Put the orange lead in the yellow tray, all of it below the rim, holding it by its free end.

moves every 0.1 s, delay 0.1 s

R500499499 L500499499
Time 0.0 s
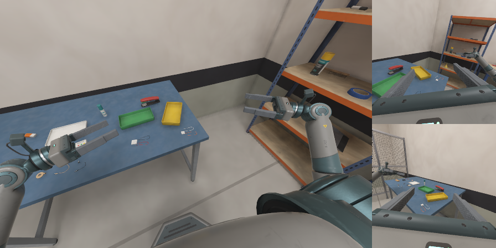C546 R572588374408507537538512592128e632626275 L429589335570507571569467436128e369628215

R497500499500500499500
R492503498500499497495
R481508498499498493500
R470514498498497489494
R459521498498496485500
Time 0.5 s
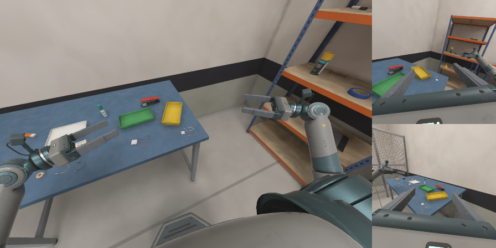C546 R568590374407512536537511592117e633624277 L430588335570507571569467436128e369628216

R451525498497495482495
R446529498497494480500
R444529498496494478494
R445530497497494478500e505472544
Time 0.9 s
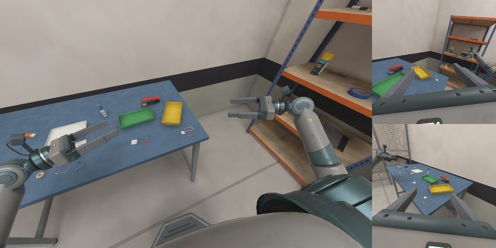C546 R551599374410532529533507594106e637616286 L430588335570507571569467436128e369628216

R447530497497495478495e497475550
R448531497497495478500e486482554
R449531497497494478495e475488558
R450531498496494478500e463496560
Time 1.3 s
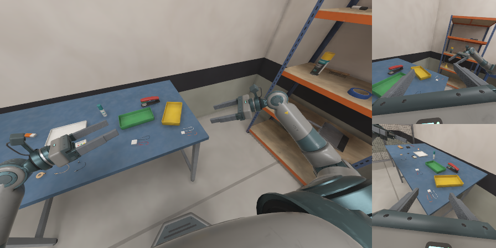C546 R534609373418553523529503596101e636610298 L430588335570507571569467436128e369628216

R451533498496494478494e453502559
R453534498497494478500e445506556
R456536498497494478496
R462537498497495479500
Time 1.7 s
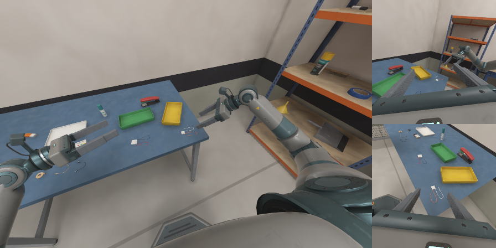C546 R517621373434574514522501598090e622610318 L430588334570507571569467436128e369628215

R470537498497495481500
R480532498498496485500
R488524498499497490500
R495514498500499494500
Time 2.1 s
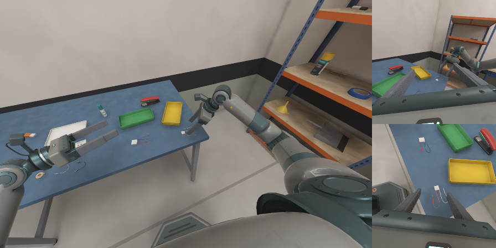C546 R505635372453588507515500599086e604612331 L430588334570507571569467436128e370628215

hold
R500501499500500499500
hold
hold
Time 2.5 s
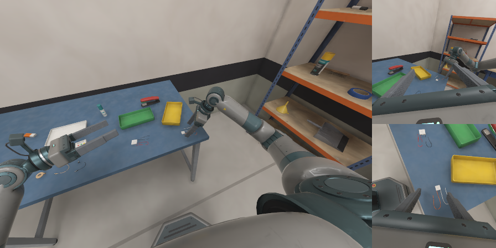C546 R504637372457590507515500599086e602612332 L430588334570507571569467436128e369628215

hold
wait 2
R501499498
hold
hold
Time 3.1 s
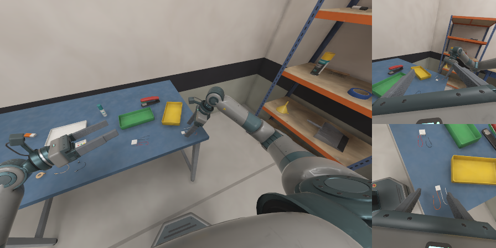C546 R504637372456590507515500599086e602612332 L430588334570507571569467436128e369628215

hold
R501504499500500500477
R501510499500500500460
R501519499500500500460
R500525499500500500461
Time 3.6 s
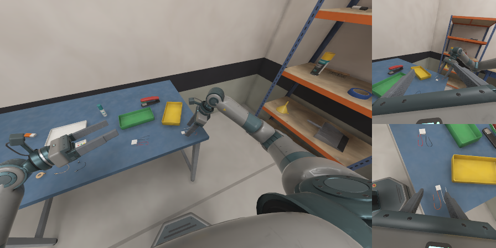C546 R504640372456590506515500599045e603614331 L430588334570507571569467436128e369628215

R500525499
R500520498
R501514499
R501510499
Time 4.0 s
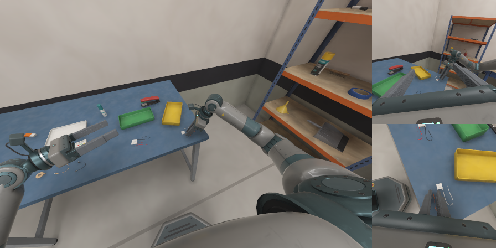C546 R504648372457590506515500599015e603616328 L430588334570507571569467436128e369628215

R501506499
R500502499
hold
hold
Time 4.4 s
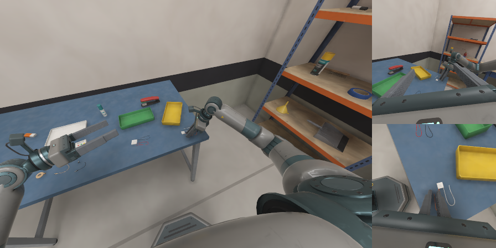C546 R504650372457590506515500599015e603617327 L430588334570507571569467436128e369628215

R500500499500500500497
R500500499500500500496
hold
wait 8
R500500499500500500497
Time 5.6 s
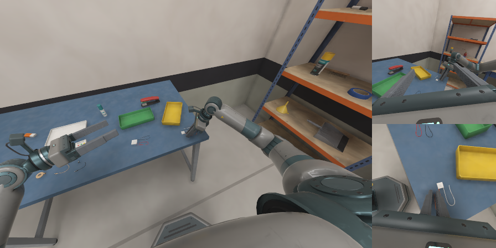C546 R504650372457590506515500599012e603617327 L430588334570507571569467436128e369628215

hold
R500500499500500500497
hold
hold
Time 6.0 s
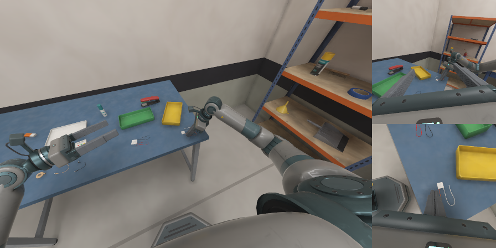C546 R504650372457590506515500599001e603617327 L430588334570507571569467436128e369628215

R500497500
R500493500
R499485500
R498474500500500501500
R493465503501500502500
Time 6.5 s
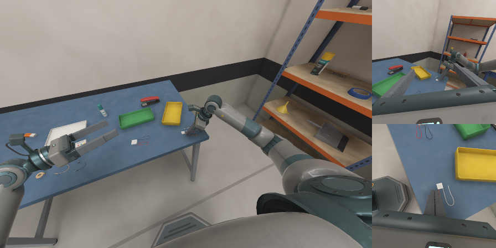C546 R504647372457590506515500599001e603616328 L430588334570507571569467436128e369628215

R485460507501500503500e482490518
R478460509501500504500e476491520
R476463510500500504500e474492519
R480470509500500503500
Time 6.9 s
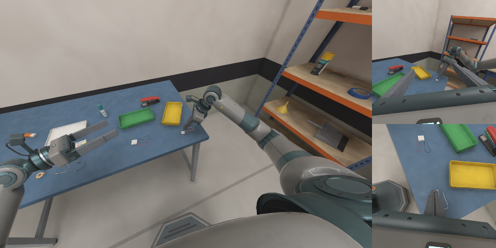C546 R498633375453588507515500599001e596612335 L430588334570507571569467436128e369628215

R485478506500500503500
R491487503
hold
hold
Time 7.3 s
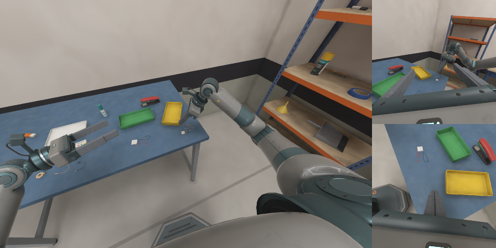C546 R494627377451587507515500599001e593611338 L430589334570507571569467436128e370628215

hold
hold
R501494499501501500500
R501488500501503500500
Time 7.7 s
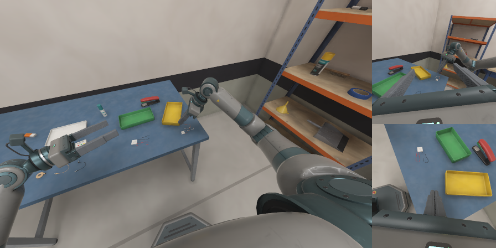C546 R493627377451587507515500599001e592610338 L430589334570507571569467436128e370628215

R501477500500507501500
R501467500500510501500
R501456500500512501500
R501449501500513501500e493472520
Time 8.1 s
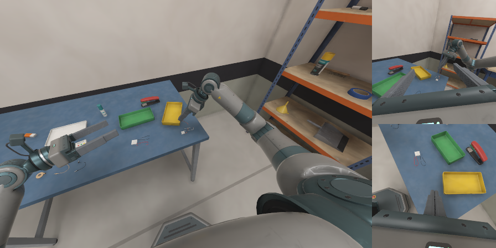C546 R494619377451586512523500597001e592608340 L430589334570507571569467436128e369628215

R499445502500514501500e496461524
R498445506500514501500e501450526
R497448511500514501500e495452524
R495453518500514501500e492454522
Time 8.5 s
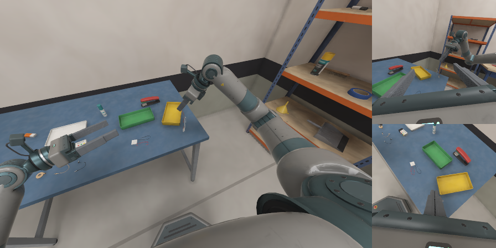C546 R493601379453586520539500592001e590596347 L430589334570507571569467436128e370628215

R491464526500513501500e489462518
R487474533501513501500e485471515
R484485542501513501500
R482493548501514501500
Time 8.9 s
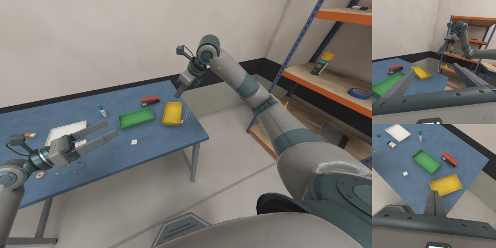C546 R489588390456585529555500583001e585580355 L430588334570507571569467436128e369628215

R480497553501514501500
R478499556502514501500
R478499558502514501500
R478499558502514501500
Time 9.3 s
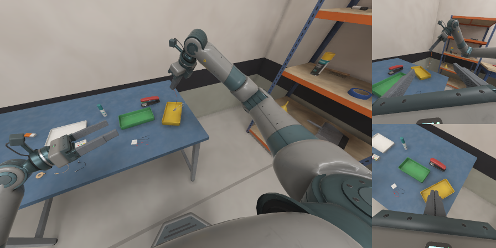C546 R482588407460585535566501575001e577578358 L430588334570507571569467436128e370628215

R480499555502514501500
R482502550502514501500
R484507543502514501500
R487515536502514501500
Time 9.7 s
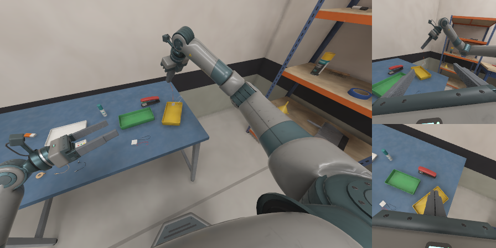C546 R475588425466585541578501563001e564573360 L430588334570507571569467436128e370628215

R491525528502514500500
R493533521502513500500
R496539510501511500500
R496542500501507500500
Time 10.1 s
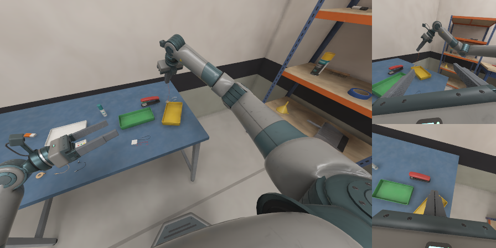C546 R471597435473584547587500549001e555573360 L430588334570507571569467436128e370628215

R496543489501504500500
R494542481e501533490
R493542473
R491542468
